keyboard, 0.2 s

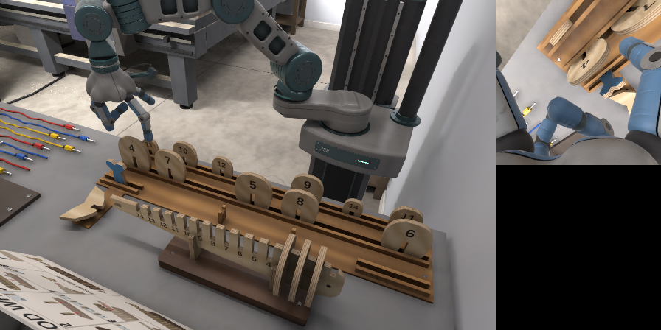R -307 449 694, 0 100 0, -39 0 -92, 84, tips 0 -126 136, 79 0 157, 0 -23 98, -40 0 158. Base. Camera 578, 2 63 78, 100 -3 0

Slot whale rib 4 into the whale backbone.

> f4 s1
